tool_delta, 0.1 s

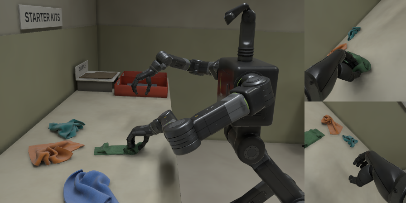R -46 400 1481, -9 100 -1, -99 -9 -15, 40, tips 15 19 124, 21 74 125, 4 74 125, -13 75 122, -28 77 109. L -53 578 1176, -25 96 10, 90 27 -35, 18, tips 16 -31 125, 21 -64 126, 4 -64 125, -13 -62 122, -28 -62 109. Base. Camera 602, 1 29 96, 100 -4 0

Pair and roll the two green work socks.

R500500500500500500501t500500500i500501500m500500500l500500500 L500497502500500500490t499495500i500506500m500505500r500506500l500505500 B500500500
